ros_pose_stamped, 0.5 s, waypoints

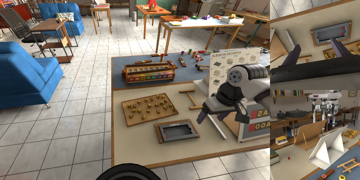R 470 -361 184, 0 1 -100, -1 100 1, 86. Base. Head -8 43. Camera 252 -12 602, 72 -10 -69, -14 -99 0
pose: {position: {x: 0.4696, y: -0.3610, z: 0.1844}, orientation: {x: 0.005, y: -1.000, z: -0.003, w: 0.002}}
gripper: {position: 0.0860}
base: {forward: 0.0000, left: 0.0000, turn_left: 0.000}
head: {pan: -0.141, tilt: 0.755}

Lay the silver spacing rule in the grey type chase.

pose: {position: {x: 0.4763, y: -0.4630, z: 0.1261}, orientation: {x: 0.009, y: -1.000, z: 0.002, w: 0.000}}
base: {forward: 0.0000, left: 0.0001, turn_left: 0.000}
